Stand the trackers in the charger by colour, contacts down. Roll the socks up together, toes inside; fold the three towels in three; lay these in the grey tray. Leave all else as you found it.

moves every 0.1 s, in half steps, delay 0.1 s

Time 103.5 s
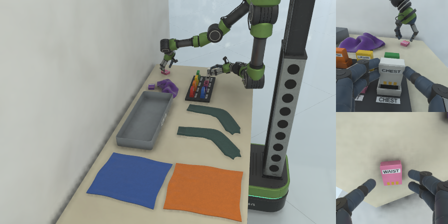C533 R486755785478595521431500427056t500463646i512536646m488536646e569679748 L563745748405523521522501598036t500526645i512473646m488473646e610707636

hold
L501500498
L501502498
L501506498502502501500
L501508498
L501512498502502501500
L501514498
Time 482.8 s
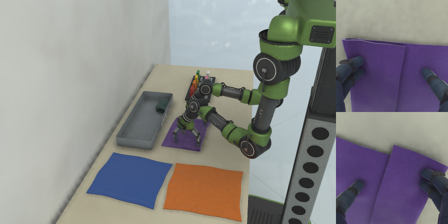C533 R527763618506600501600494505093t500445645i512555647m488554647e626712600 L514763577505600498405505529097t500559645i512445647m488444647e581711506

R518504495t500512500i500491500m500491500 L517504493t500485500i500510500m500510500
R516504495500506500500i500493499m500494499 L516504495501500498500m500507500
R516504497t500505499i500495499m500495499 L514504494i500506499m500506499
R514504496498506499500i500495499m500496499 L514504496t500496499i500505499m500506499
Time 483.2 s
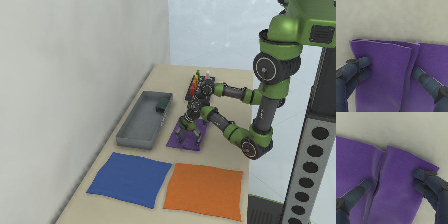C533 R530763617505600500600495502069t500458646i512544647m488544647e628712600 L516763576505600498405505529070t500543646i512456647m488455647e583712504

R514504496t500503500m500496500 L512504495500500500500i500504500
Rt500503500i500497500 L510504495t500497500i500503500
R509502499 L508502496i500503500m500503500
Rm500499500
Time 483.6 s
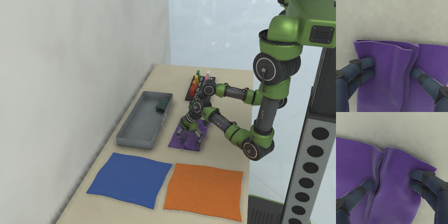C533 R531763617505600500600495500063t500460645i512540646m488539646e630712599 L518763576505600499405505530063t500540645i512461646m488460646e584712503

Ri500499500m500499500
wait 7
R500500500501500492500 L501500498497500491500
R499496502501496484500 L498498499495500484500
R495494503501494477500 L496496501492500479500
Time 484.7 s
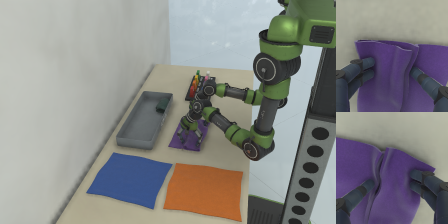C533 R532763617506600499600494500061t500461645i512539646m488538646e630712599 L518763575506600498405506530061t500540645i512462646m488461646e584712503

R492494504502492475500 L493494502493500477500
R487494506502492480500 L489494503494500479500
R485496508501492484500 L484496503495500484500t500509500i500492500m500492500
R480498508t500490501i500507501m500507501 L480498504t500521500i500483501m500484501
